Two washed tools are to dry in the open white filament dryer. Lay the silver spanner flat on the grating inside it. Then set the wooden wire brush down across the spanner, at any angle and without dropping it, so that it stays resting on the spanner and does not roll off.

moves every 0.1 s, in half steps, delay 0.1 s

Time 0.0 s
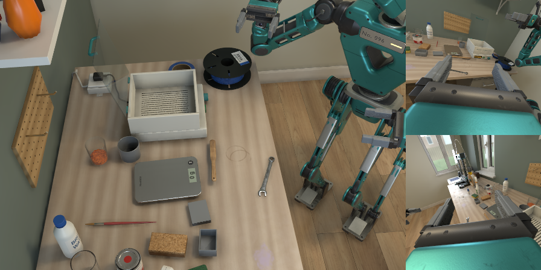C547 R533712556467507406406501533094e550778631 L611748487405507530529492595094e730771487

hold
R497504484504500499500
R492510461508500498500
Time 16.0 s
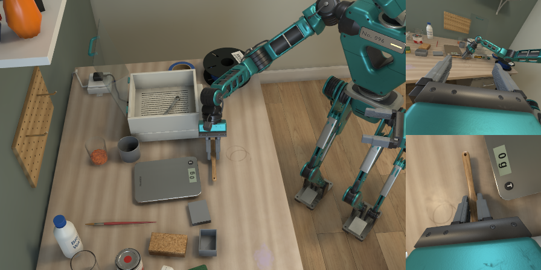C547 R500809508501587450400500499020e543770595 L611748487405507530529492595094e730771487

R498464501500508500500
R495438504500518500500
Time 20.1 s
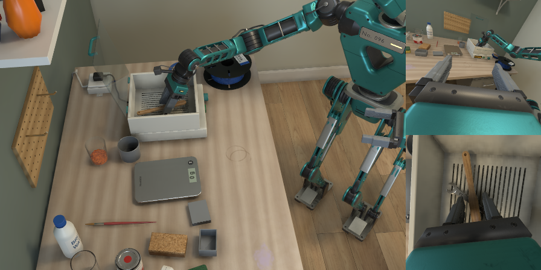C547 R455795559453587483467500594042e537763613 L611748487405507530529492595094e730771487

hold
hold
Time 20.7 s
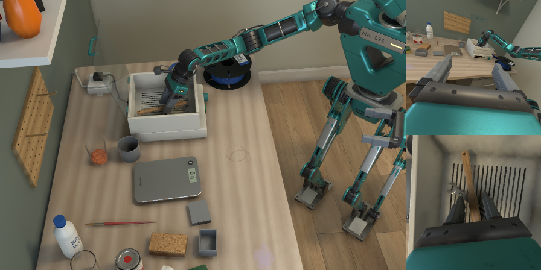C547 R455795559453587483467500594042e537763613 L611748487405507530529492595094e730771487

R507472502499500504500
R516448505497500509500
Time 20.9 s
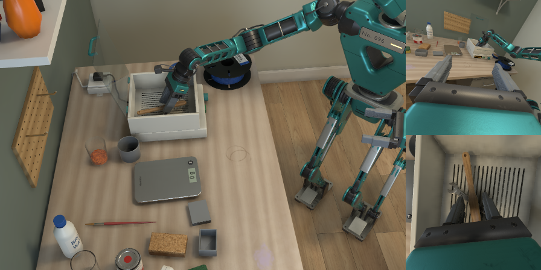C547 R455793559452586483467500594042e537763614 L611748487405507530529492595094e730771487

R526428509494500514513
R538420513495500516500
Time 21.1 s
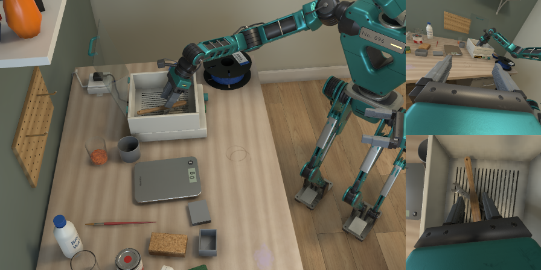C547 R458786559448583482467500594042e537763617 L611748487405507530529492595094e730771487

R545420515493500517531e508498552
R552422517493500519500e510498553
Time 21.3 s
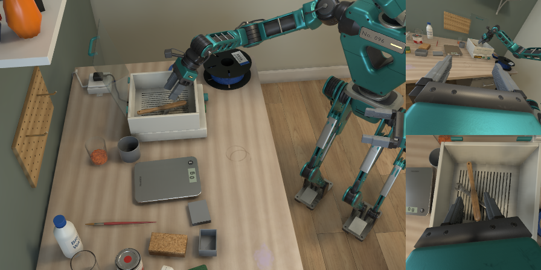C547 R462777561442579480467500594052e537762623 L611748487405507530529492595094e730771487

R555424521493500519533e511492555
R559430521493500519500e511488555
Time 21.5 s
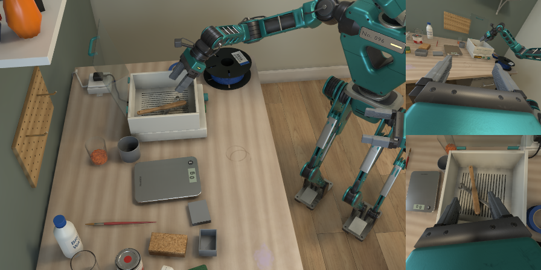C547 R468769563436574478467500594070e539762629 L611748487405507530529492595094e730771487

R561440521495500516520e512488553
R550458518495500512500e511488541
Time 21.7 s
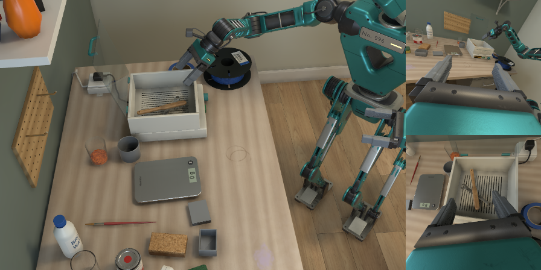C547 R475761566431569476467500594088e540761635 L611748487405507530529492595094e730771487

R533476513496500508500e509492529
R516490505e506500513
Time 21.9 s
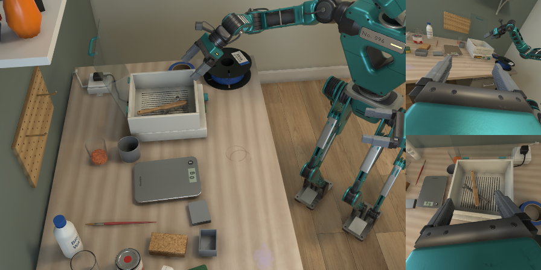C547 R480757567428565475467500594094e541759640 L611748487405507530529492595094e730771487

hold
R500500500500500500500
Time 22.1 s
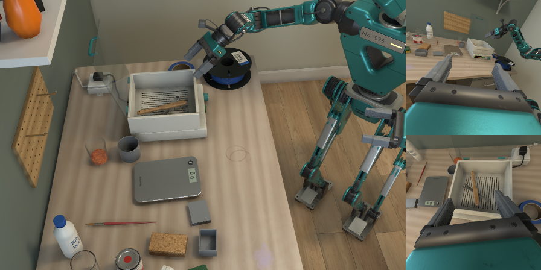C547 R481756568428564474467501594094e542759641 L611748487405507530529492595094e730771487

hold
hold
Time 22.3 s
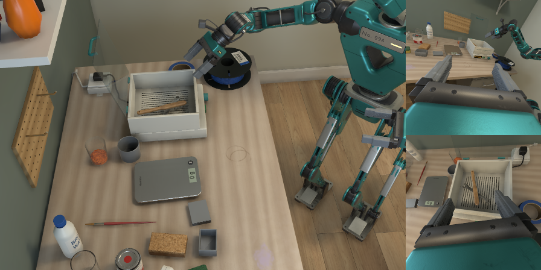C547 R481756568428564474467500594094e542759641 L611748487405507530529492595094e730771487

hold
hold
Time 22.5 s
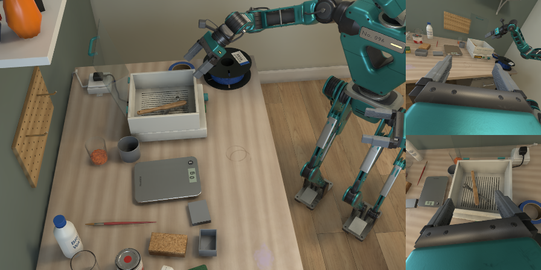C547 R481756568428564474467500594094e542759641 L611748487405507530529492595094e730771487

hold
hold
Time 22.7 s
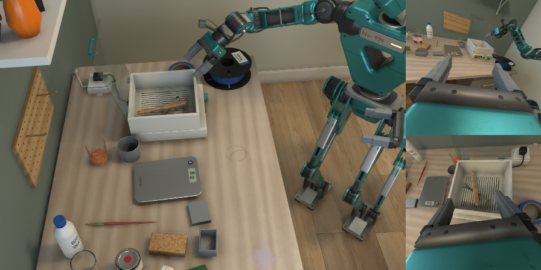C547 R481756568428564474467500594094e542759641 L611748487405507530529492595094e730771487

hold
hold
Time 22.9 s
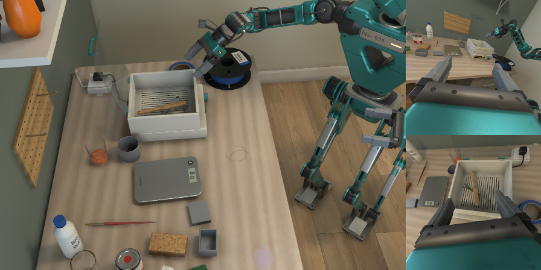C547 R481756568428564474467500594094e542759641 L611748487405507530529492595094e730771487

done
